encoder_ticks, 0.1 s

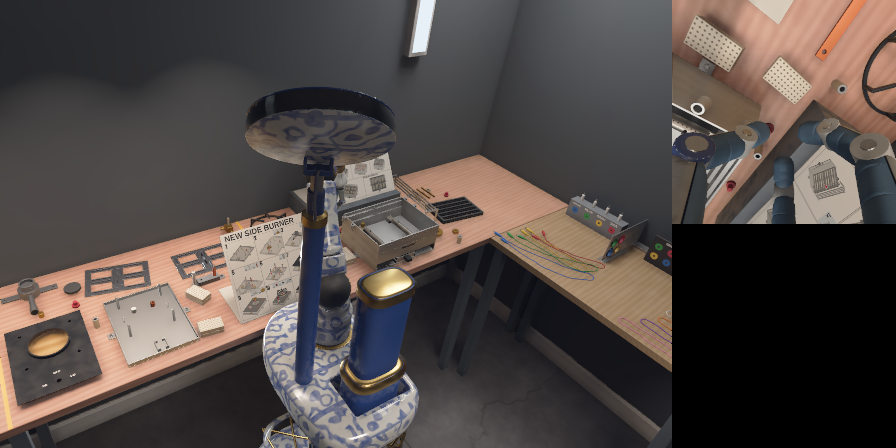R joints 11 31 -34 82 20 71 -53, 493 -279 183, 6 0 -100, 99 11 6, 28, tips 0 -22 147, 19 11 146, -19 11 147. Torso joints 510. Base. Camera -833 650 1202, 67 -48 -57, -54 -84 8
2172,2395,1664,2977,2273,2854,1443,28,0,-22,147,19,11,146,-19,11,147,510,0,0,2048

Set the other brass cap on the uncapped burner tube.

2100,2363,1676,3016,2250,2837,1499,28,0,-22,147,19,11,146,-19,11,146,510,0,0,2048
